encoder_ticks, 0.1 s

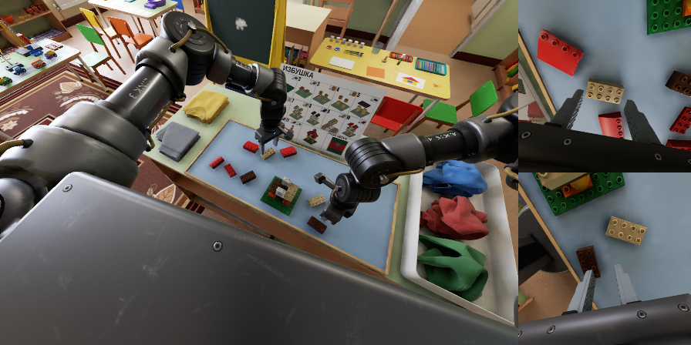R joints 92 15 -119 129 -67 -17 -50, 363 -139 89, 0 0 -100, 94 -33 0, 31. L joints 93 10 -124 80 -57 8 37, 580 136 72, 0 0 -100, -83 56 0, 63. Torso joints 729. Base. Camera 128 21 669, 47 16 -87, 33 -95 0
3091,2217,698,3520,1287,1857,1483,31,3110,2162,637,2953,1395,2144,2469,63,729,0,0,2048

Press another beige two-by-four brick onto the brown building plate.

3092,2216,699,3520,1287,1858,1483,31,3110,2162,637,2954,1394,2144,2469,63,729,0,0,2048
